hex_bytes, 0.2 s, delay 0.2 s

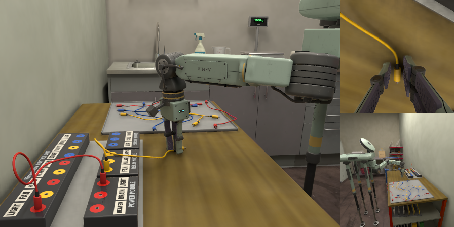R 19 336 848, 6 100 3, -49 0 87, 22. Base. Camera 357, 0 27 96, 100 0 0

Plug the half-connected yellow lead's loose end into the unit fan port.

800800800800800800E83800800800
